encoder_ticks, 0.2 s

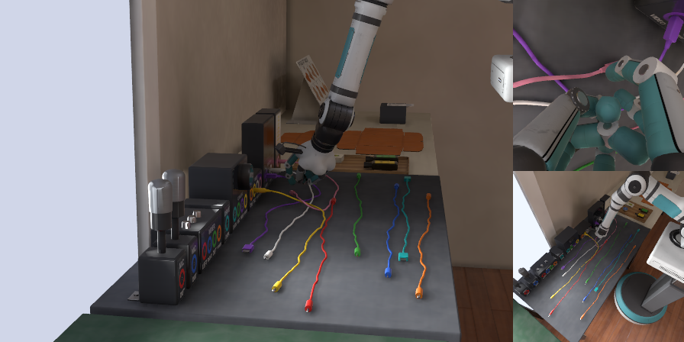R joints -11 61 103 84 -31 43, 628 -22 38, 38 -45 -81, -56 -81 18, 27, tips 0 18 123, 25 -8 147, 15 21 147, 16 -11 101, 23 8 78. Torso joints 813. Base. Camera 360 1984 519, 19 -96 -21, -98 -19 0
1926,2738,3218,3008,1698,2541,27,0,18,123,25,-8,147,15,21,147,16,-11,101,23,8,78,813,0,0,2048

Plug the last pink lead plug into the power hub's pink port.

1902,2737,3221,3003,1634,2580,38,0,33,96,25,-8,147,15,22,147,12,-17,93,20,6,94,813,0,0,2048
